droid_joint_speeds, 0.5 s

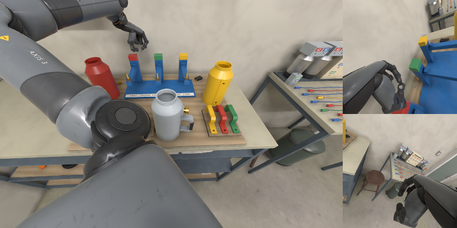R joints 47 68 -4 101 80 -96 6, 587 -345 281, 0 -1 -100, 91 42 0, 7, tips 17 30 107, 25 63 109, 6 44 75, -13 40 66. L joints 67 137 -77 95 124 -54 -13, 356 693 221, 0 -1 -100, -96 -26 0, 8, tips 17 -28 108, 25 -61 109, 6 -44 65, -13 -42 58. Torso joints 547. Base. Head 53 50. Camera 96 62 478, 38 52 -76, 80 -60 0

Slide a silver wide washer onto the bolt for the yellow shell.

[0.00, 0.00, 0.00, 0.00, 0.00, 0.00, 0.00, 0.93, 0.000, 0.000, 0.000, 0.000, 0.000, 0.000, 0.000, 0.000, 0.000, 0.000, 0.000, 0.000, -0.19, 0.13, 0.33, 0.73, -0.31, 0.23, 0.75, 1.00, 0.000, 0.000, 0.000, 0.000, 0.000, 0.000, 0.000, 0.000, 0.000, 0.000, 0.000, 0.000, 0.000, 0.000, 0.000, 0.000, 0.00, 0.00]
